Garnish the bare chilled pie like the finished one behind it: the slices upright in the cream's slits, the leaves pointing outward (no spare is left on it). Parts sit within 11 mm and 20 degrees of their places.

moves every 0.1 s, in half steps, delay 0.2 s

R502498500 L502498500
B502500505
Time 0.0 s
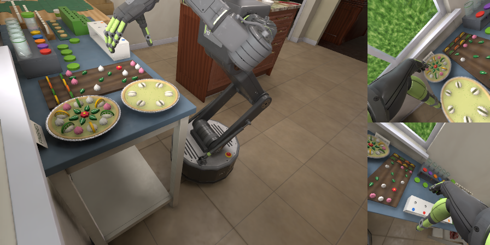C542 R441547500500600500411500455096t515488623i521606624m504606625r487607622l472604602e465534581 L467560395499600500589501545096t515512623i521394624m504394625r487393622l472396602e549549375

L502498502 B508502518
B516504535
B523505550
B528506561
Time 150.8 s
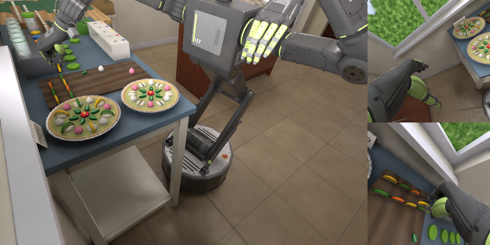C542 R392595422490598517409498458000t515537624i517553625m507544566r491540558l479539553e427535501 L554549375500600500568500573096t515512623i521394624m504394625r487393622l472396602e624550371

R643498504500540500500e529472441
R649498504502540502500e535474428
R649496504502540502500r500501499l500501499e543478420
R649498506502540500500e552478417
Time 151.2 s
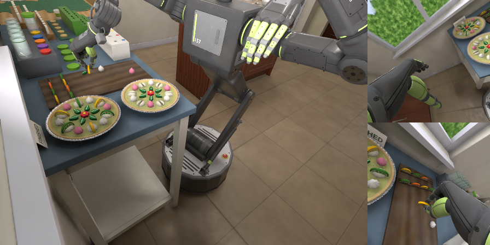C542 R422595422494598518401497485000t515537624i517553625m507545563r490541557l479540552e432528492 L554549375500600500568500573096t515512623i521394624m504394625r487393622l472396602e624550371

R647498506502540500500e570466415
R639498505502538500500r500501499l500501499e573472421
R629496504500536500500e567488427
R617498505500532500500e571486439
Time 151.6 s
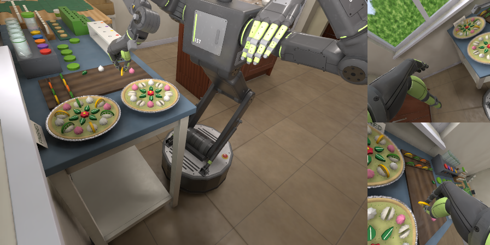C542 R454595422498598520401495515000t515537624i517553625m507545563r490542556l478541551e444522474 L554549374500600500568500573096t515512623i521394624m504394625r487393622l472396602e624550371

R603500504502528500500e571484449
R583510504502524498500e544510456
R562518502500520498500e512540461
R540518502500514498500e499542470
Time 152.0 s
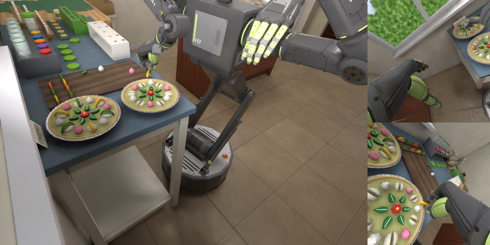C542 R478595422501598520407494537000t515537624i517553625m507545563r490543556l478542551e459518461 L554549374499600500568500573096t515512623i521394624m504394625r487393622l472396602e624550370

R522512502e500528480
R510506503500502498500e501514490
Re502506496
hold
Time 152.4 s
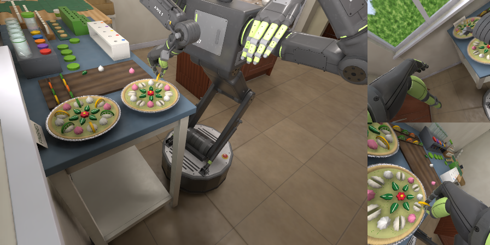C542 R486599422504598520411495544000t515537624i517553625m507545563r490543556l478542551e460525454 L553549374500600500568500573096t515512623i521394624m504394625r487393622l472396602e624549370

hold
R500498502
hold
R498500502
R496512500497500494500e486518499
R492526501497498490500e482520502
R492530503e490516499
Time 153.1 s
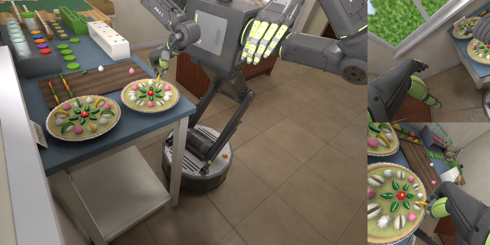C542 R486599422505598520411495545000t515537624i517553625m507545563r490543556l478542551e460526454 L554549374499600500568500573096t515512623i521394624m504394625r487393622l472396602e624549370

R498526502e499512494
R500516502e501508494
R500508502e500504498
Re502502498
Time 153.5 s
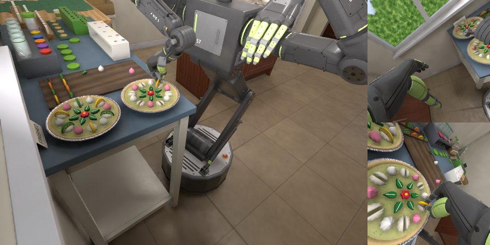C542 R485605422509598518410500544000t515537624i517553625m507545563r490543556l478542551e457530454 L553549375500600500568500573096t515512623i521394624m504394625r487393622l472396602e624549370

hold
hold
R500496502t501505498i501495498
R500492502t500501500i500500501
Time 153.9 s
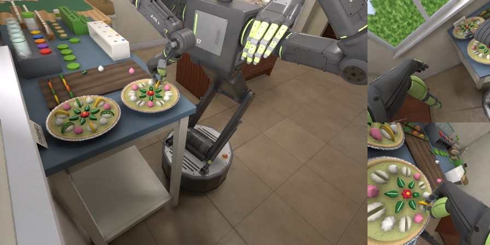C542 R485607422509598518410500544000t515537624i517554625m507545563r490543556l478542551e457530453 L554549374499600500568500573096t515512623i521394624m504394625r487393622l472396602e624549370

R500492502t500498500i500502500
R500492504t500496500i500504499
R500486504t500495500i499506500
R500480502
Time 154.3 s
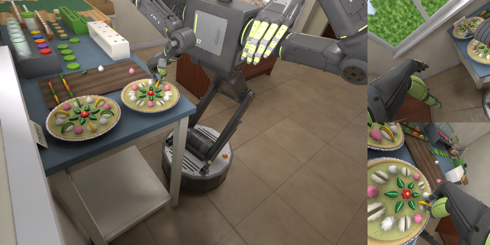C542 R485606422509598518410500544000t515537624i516556627m507545563r490543556l478542551e457530454 L554549374499600500568500573096t515512623i521394624m504394625r487393622l472396602e624549370

R500472502t500499500i499504499m500499503r500499502l500499502e509474509
R498468502500500498500t500498500i499503499m500500504r500499503l500499503e509470511
R492472503500498498500m500499508r500498508l501498506e505472514
R482480504500494500500r500499506l501499504e502474516
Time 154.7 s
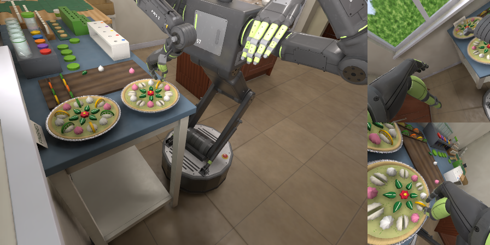C542 R486602422509598518410500544006t515532624i516561626m507545563r490542556l478542551e458527455 L554549374499600500568500573096t515512623i521394624m504394625r487393622l472396602e624550370

R462488506500488500500i500501500m500501504e494474523
R440490506500482500500m500500502r500500502l500500502
R418494508498474500500m499500502r500500502
R400500510498470500500r500500502
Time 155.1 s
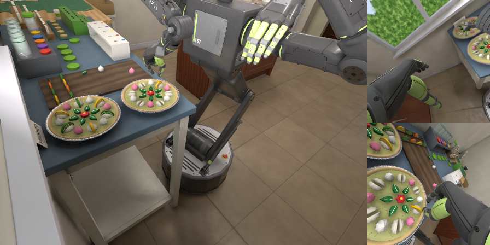C542 R481597422508598519408500539008t515531624i515563625m507544571r490541563l478540556e458521459 L554549374499600500568500573096t515512623i521394624m504394625r487393622l472396602e624549370

R384500509500466500500m500500502r500500502l500500502
R372500510500462500500m500500502e443504574
R364500511498458500500e442510584
R360500509498456500500l501499501e438524590
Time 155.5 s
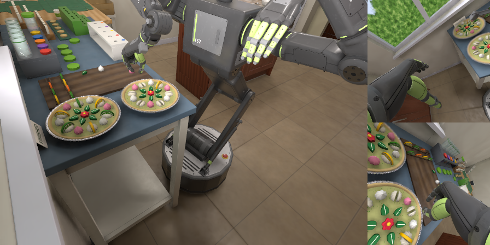C542 R460597424504598520402500518008t515531624i515563625m506544573r490540565l478540558e447521471 L554549375499600500568500573096t515512623i521394624m504394625r487393622l472396602e624549370

R356500510498456500500e446528592
R354502512498456502500e456528589
R360500511498456502500
R368502509498458500500
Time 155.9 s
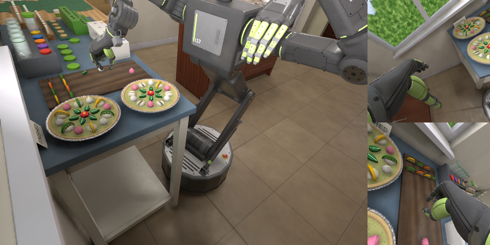C542 R429597426498598520401501486008t515531624i515563625m506544574r490540566l479539560e434525491 L554549375499600500568500573096t515512623i521394624m504394625r487393622l472396602e624550371

R382512509498464500500
R398520508498468500500
R418528506498472500500e481552530
R438530504496478502500e484550522
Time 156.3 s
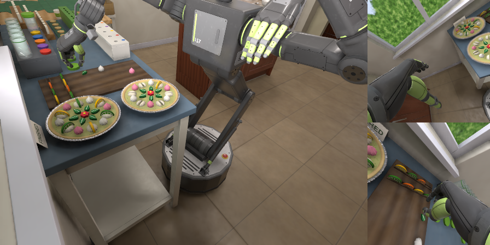C542 R402598428492598518409500459008t515531624i515563625m506544574r490540566l479539560e428533506 L554549375499600500568500573096t515512623i521394624m504394625r487393622l472396602e625550371

R458524502496486502500
R476512500498492500500
R490504501498496500500
hold
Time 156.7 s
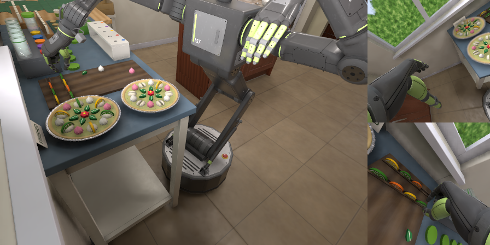C542 R385604429488598516419499442008t515531624i515563625m506544574r490540566l479539560e425541511 L553549375500600500568500573096t515512623i521394624m504394625r487393622l472396602e624550371

R502498502
R502498502500500500500
hold
R500502502
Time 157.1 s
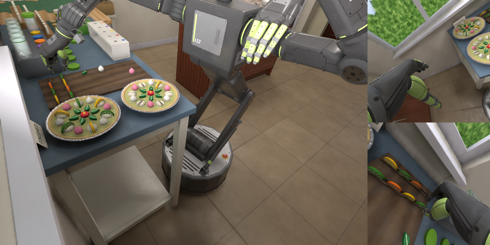C542 R383605429487598515420499440008t515531624i515563625m506544574r490540566l479539560e425542511 L553549375499600500568500573096t515512623i521394624m504394625r487393622l472396602e624550371

R500508502
R500516502
R500520502t500504500i500495500
R502516502
